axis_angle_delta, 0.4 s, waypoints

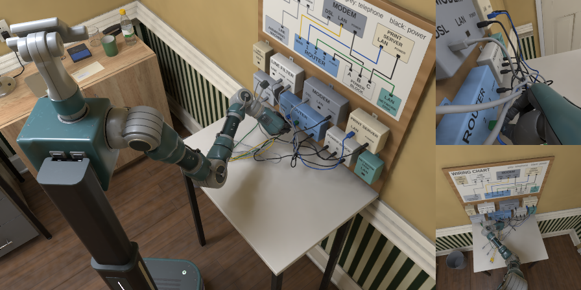R 431 -593 119, 40 -67 -62, -88 -46 -8, 0, tips 14 41 123, 17 51 125, 6 44 67, -10 41 59, -22 41 53. Base. Camera -627 -485 1248, 64 11 -76, 8 -99 -8

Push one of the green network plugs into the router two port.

position: 0.0 0.0 -0.1; rotation: 0.16 -0.14 0.98 0.5; gripper: 1.4; thumb: 0.2 -1.5 0.1; index: -0.2 1.6 0.0; middle: 0.0 -0.1 0.7; ring: 0.0 0.0 0.4; little: 0.1 -0.2 0.6
base: 0.0 0.0 0.0
